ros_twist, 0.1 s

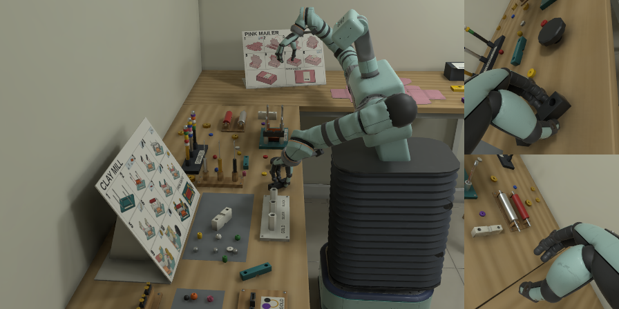R 400 -359 227, -1 0 -100, 91 42 0, 39, tips 12 13 104, 20 65 105, 6 65 105. L 409 379 12, 0 0 -100, -67 74 0, 20, tips 13 -24 103, 20 -57 105, 5 -57 105. Base. Camera 410 1788 783, 10 -90 -43, -99 -10 -2

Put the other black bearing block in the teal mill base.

right_twist: {linear: {x: 0.000, y: 0.000, z: 0.000}, angular: {x: 0.00, y: 0.00, z: 0.00}}
right_gripper: {position: 0.039}
right_thumb: {thumb_x: 0.000, thumb_y: 0.000, thumb_z: 0.000}
right_index: {index_x: 0.000, index_y: 0.000, index_z: 0.000}
right_middle: {middle_x: 0.000, middle_y: 0.000, middle_z: 0.000}
left_twist: {linear: {x: -0.001, y: -0.004, z: -0.004}, angular: {x: 0.00, y: 0.00, z: 0.00}}
left_gripper: {position: 0.028}
left_thumb: {thumb_x: 0.000, thumb_y: 0.000, thumb_z: 0.000}
left_index: {index_x: 0.000, index_y: 0.000, index_z: 0.000}
left_middle: {middle_x: 0.000, middle_y: 0.000, middle_z: 0.000}
cmd_vel: {linear: {x: 0.000, y: 0.000}, angular: {z: 0.00}}
